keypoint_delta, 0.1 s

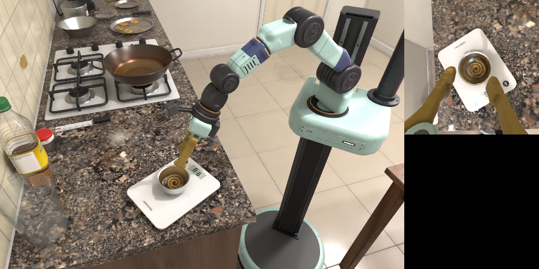R -51 541 537, -44 88 -18, 4 22 97, 54. Camera 1593, 0 66 75, 100 0 0

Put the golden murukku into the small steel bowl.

R528468512500492461504509539
